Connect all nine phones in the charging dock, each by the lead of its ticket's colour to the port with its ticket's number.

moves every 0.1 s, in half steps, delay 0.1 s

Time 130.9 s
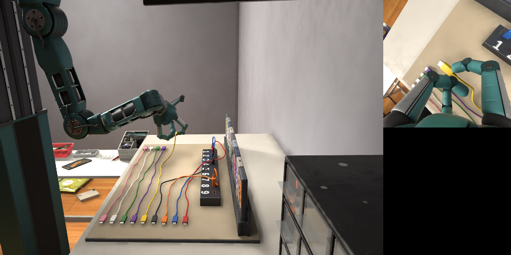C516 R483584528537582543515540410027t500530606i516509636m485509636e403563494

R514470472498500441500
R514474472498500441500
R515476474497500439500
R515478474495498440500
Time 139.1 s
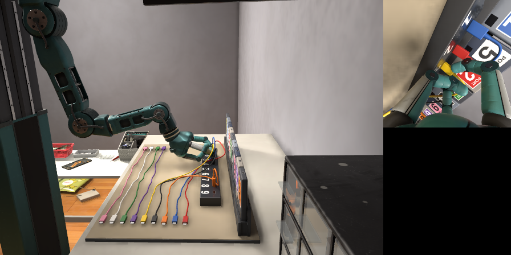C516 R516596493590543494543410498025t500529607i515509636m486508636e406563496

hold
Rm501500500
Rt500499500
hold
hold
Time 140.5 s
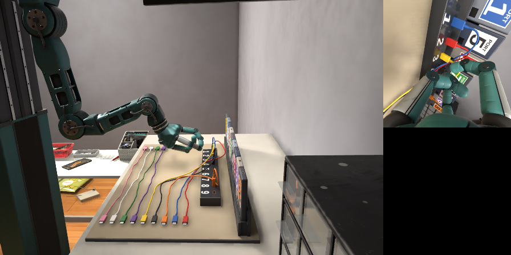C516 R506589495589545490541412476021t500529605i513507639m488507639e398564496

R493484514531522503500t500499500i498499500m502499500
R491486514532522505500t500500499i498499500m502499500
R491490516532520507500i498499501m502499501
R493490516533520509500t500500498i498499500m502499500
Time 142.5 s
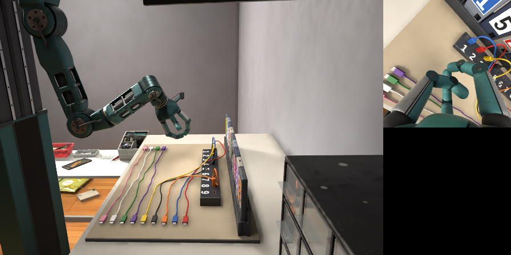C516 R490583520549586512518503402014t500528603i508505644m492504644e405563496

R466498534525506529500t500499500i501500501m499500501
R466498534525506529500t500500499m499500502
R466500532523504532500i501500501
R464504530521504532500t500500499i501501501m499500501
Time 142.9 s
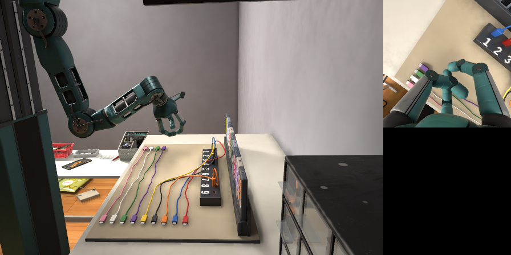C516 R481583528530591528510526404015t500528602i509505645m491505645e406563496

R463514528522502534500t500500501m499501502
R461526527521502532500i501501501
R463548520516502525500t500501502
R468564513510502518500t500501501m498501502
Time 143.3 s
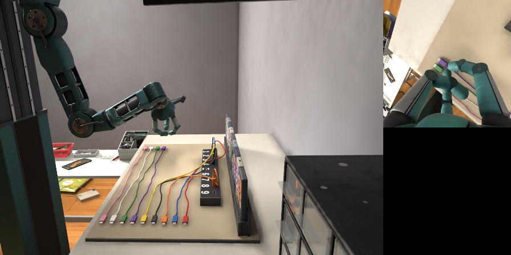C516 R473586534509591541500542409017t500528602i510506646m490506647e406563496

R479550507t500500499i501500501
R492520502501500504500t500499500
Rt500499500i501500501m498501501
Rt500499499i501500501m498501501
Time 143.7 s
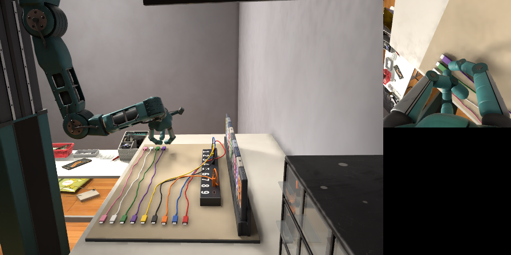C516 R469595537502589545496546411019t500528602i511506647m488507649e402564496

R500502500t500501502i504503505m497502503
R500516498t500502503
R500530498500502500500m498501502
R500530500t500501503
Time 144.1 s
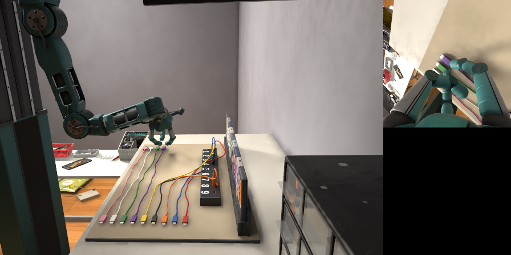C516 R469596536502589545496545411025t500528604i514508651m485509652e402564496

R500522500
R500512500500500498500t500500501
R502504500
R508500500
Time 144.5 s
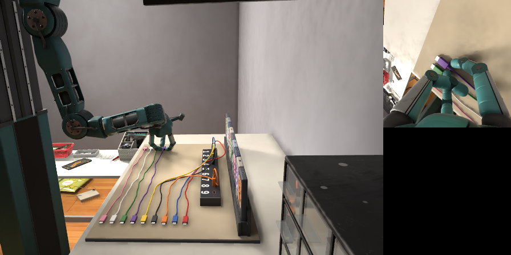C516 R469601536502589545495545411026t500529607i515509652m485509652e401564496

R516500499
R522500499
R522500499
R522500499
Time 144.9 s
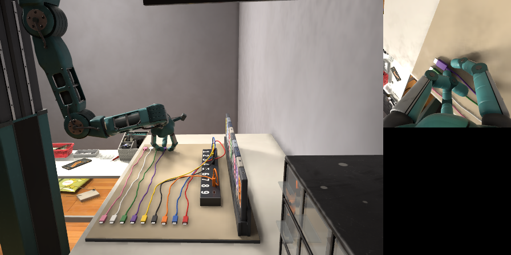C516 R471601536503589545495545411026t500529607i515509652m485509652e403563496

R520498500
R512492499
R500484500
R493476504
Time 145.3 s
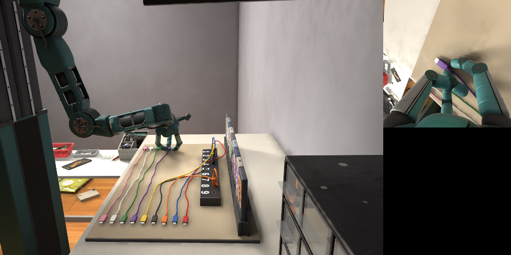C516 R475600536503589545495545411026t500529606i515509652m485509652e407562496

R489472506
R493480506
R497492503
hold
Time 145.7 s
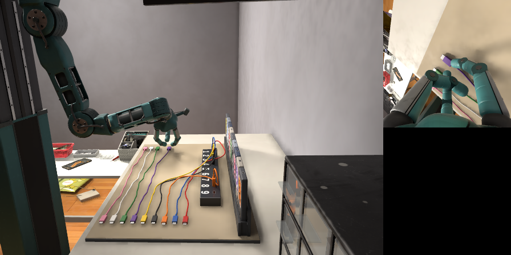C516 R474595537503589545495545411026t500529607i515509652m485509652e406563496

hold
R501504504t500489511i502501492m498501492
R500510508t500463526i504502484m496502484
R501512512500502500500t500453528
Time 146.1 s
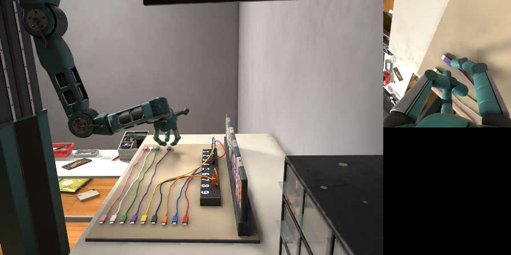C516 R474596537503589545495545411025t500527609i515509651m485509651e406563496

R499512513t500464518
R499510513t500479508
R498512511500502500500t500492502
R499518506t500496500
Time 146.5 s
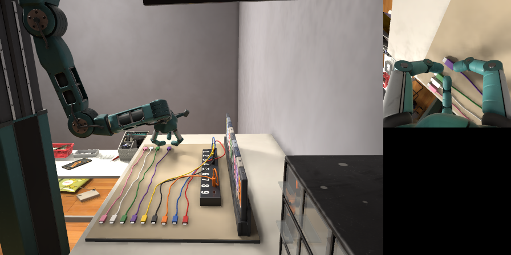C516 R474598540503589545494545411024t500482637i519511636m481511636e405563497

R498524502
R500524500
R500522500
R500516500
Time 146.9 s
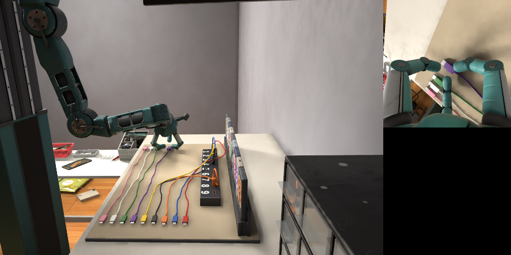C516 R474602541503589545494545411027t500478637i519511636m481511636e405563497

R500512500
hold
hold
Rt500503500i498499500m502499500
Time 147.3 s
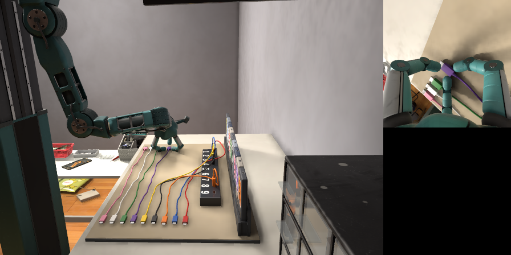C516 R474604541504589545494545411027t500478637i519511636m481511636e405563497

Rt500506500i493496500m507496500
Ri492495501m508495501
R500502500t500504500i496498501m504498501
Rt500504500i501500500m499500500
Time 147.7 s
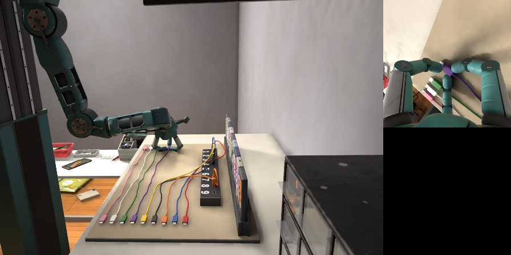C516 R474605541504589545494545411018t500483637i515509637m485509637e405563497

Rt500504500
Rt500500499i495497497m504497497
Rt500505495i487492492m513493492
Rt500511489i479488483m521488483
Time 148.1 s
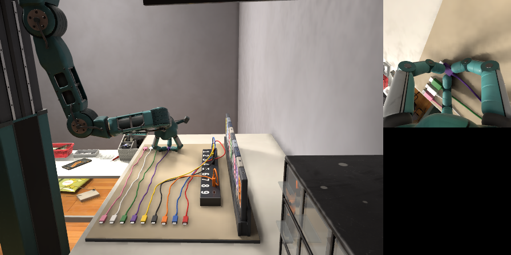C516 R474605541504589545494545411016t500487636i515509636m485509636e405563497

Rt500516486i473484474m527484474
Rt500511492
Rt500504499
Rt500498505i474485476m526485476
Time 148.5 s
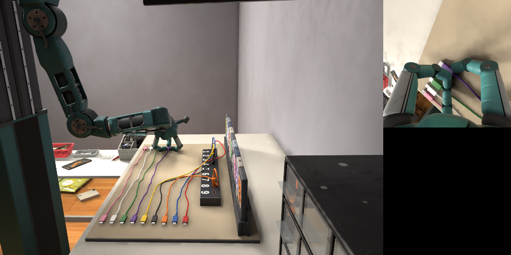C516 R474605540504589545494545411007t500501623i515509637m485509637e405563497

Rt500495505i476486479m523486479
Rt500487511i495497499m505497499
Ri494497499m506497499
Ri494496499m507496499
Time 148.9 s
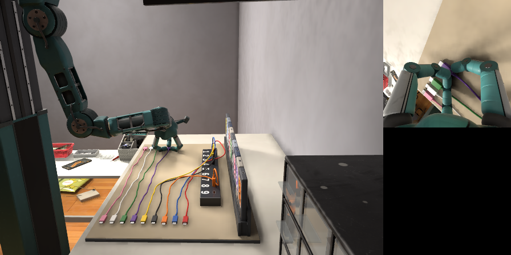C516 R474604540504589545494545411009t500496630i515509637m485509637e405563497

Ri493496498m508496498
Ri492495497m508495497
Ri491495496m509495496
Ri491495495m510494495
Ri490494494
Rt500506508m510494494
Rt500513503
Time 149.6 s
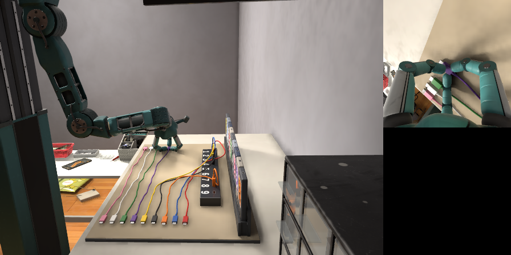C516 R474604540504589545494545411014t500488636i514508639m486508639e405563497

Rt500520492
Rt500524483
Rt500523482
R500512498500500502500t500520479
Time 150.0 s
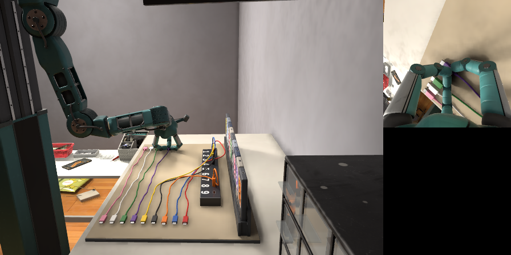C516 R474603541504589545494546411010t500506633i515509640m485508640e405563497

Rt500517477
Rt500512483
Rt500505493
hold
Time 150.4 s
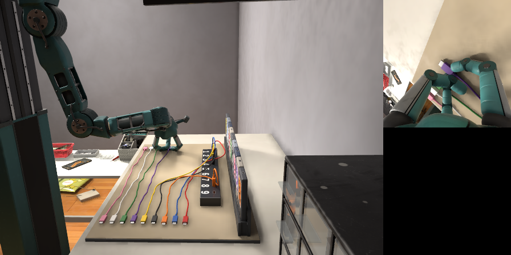C516 R474604541504589546494546411025t500529607i515508640m485508639e405563497

hold
R500504500i493496496m507496496
R500500500i498499499m502499499
Ri501500500m499500500
R500498500t500498500i502501500m498501500
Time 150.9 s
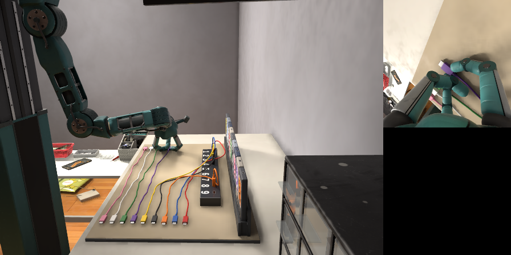C516 R474604541504589545494546411025t500530606i514508639m486508639e405563497

R500494500t500497501i502501500m498501500
R500492500t500497501i503502500m497501500
R500490500t500480516i504502499m496502499
R500492500t500466524i507504498m492504498
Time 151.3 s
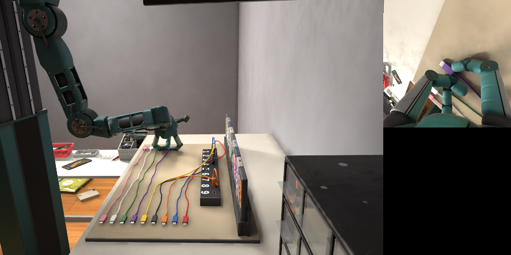C516 R474603541503589545494546411027t500527607i516510640m484510639e405563497

Rt500463523i507504498m493504498
R500498500t500470514i503502498m496502498
Rt500482507i500500499m500500499
Rt500490503i497498499m503498499
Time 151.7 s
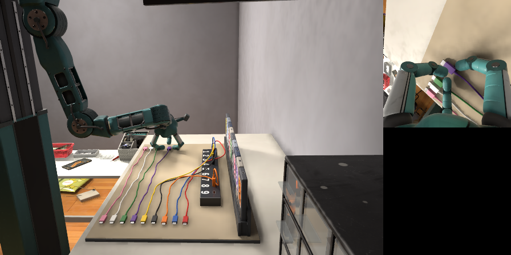C516 R474602541503589545493546411026t500489633i523513637m477513637e405563497

R500506500t500495502i497498500m504498500
R500514500
R500516500
R500514500t500499500
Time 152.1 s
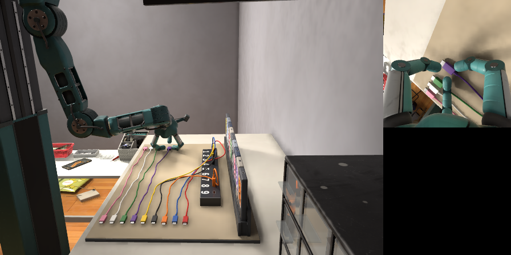C516 R474603541503589546494546411029t500479636i520512637m480512637e405563497

hold
hold
Rt500503500i498499500m502499500
Rt500508500i493496500m507496500
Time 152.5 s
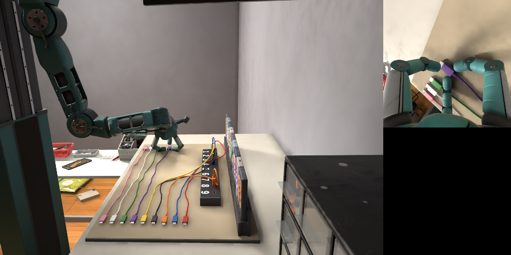C516 R474604541504589546494546411028t500478636i520511636m481511636e405563497

Rt500502499i497498499m503498499
Rt500507495i489494493m511494493
Rt500513490i482489484m518489484
Rt500518487i476486478m524486478
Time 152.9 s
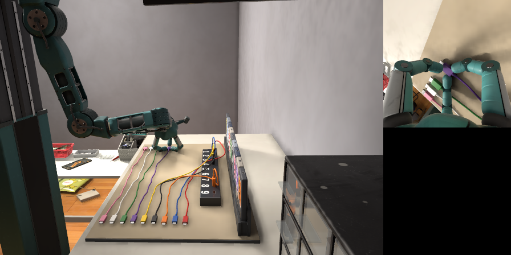C516 R474605541503589545494546411018t500483635i516509636m485509636e405563497

Rt500512492i476486478m524486478
Rt500504499
Rt500499504
Rt500499503
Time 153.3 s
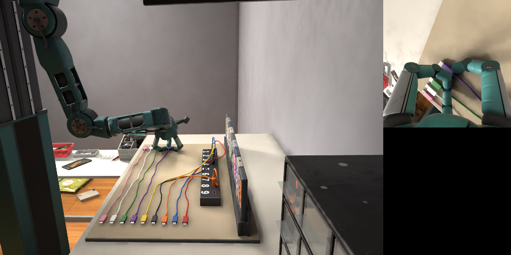C516 R474605541503589545494546411008t500499626i516509636m485509636e405563497

Rt500500501
Rt500500499i476486478
Ri477487479m523487479
Rt500499500i478487480m522487480
Rt500498501
Rt500499501i477487480
Rt500501500i476486478m523486478
Rt500502499
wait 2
Rt500499501i477486479m523487479
hold
Rt500498501i477487480m522487480
Ri478487480
hold
Rt500501499i477487479m523487479
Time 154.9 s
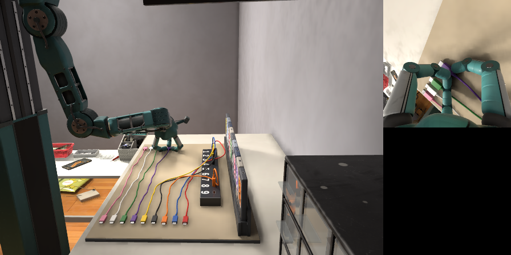C516 R474605541504589545494546411008t500498627i516509636m485509636e405563497

Ri476486478m524486478
Rt500502499
Ri476486477m524486477
Ri476486478
Rt500499500m523487478
Rt500499501i477487479m523487479
Rt500498501i477487480m522487480
Rt500499501
hold
Rt500501500i477486479m523487479
Rt500501499i476486478m523486478
hold
Ri477486479
Rm523487479
Rt500499500
Rt500499501
hold
Rt500501500i476486478m524486478
Rt500501499
hold
Rm523486478
Rt500500501i477486479
Rt500499501m523487479
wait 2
Ri477487480m522487480
Ri477487479m522487479
Rm523487479
Rt500501499
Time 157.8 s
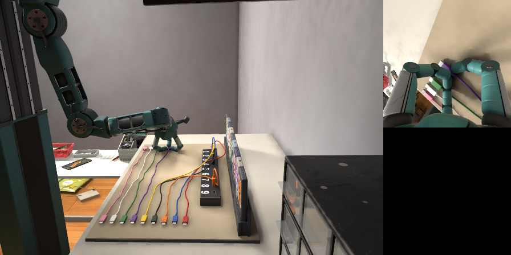C516 R474605541503589545494545411009t500497627i516509636m485509636e405563497

Rt500513496
Rt500516495
Rt500516493
Rt500516489
Rt500516486
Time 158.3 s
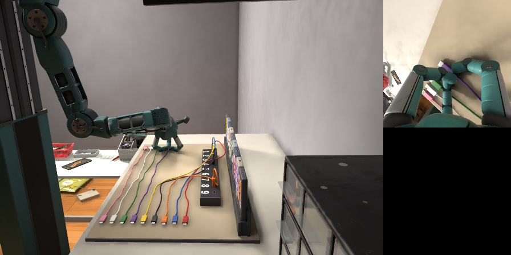C516 R474605541503589545494546411015t500512622i516509636m485509636e405563497

Rt500513488
hold
hold
hold
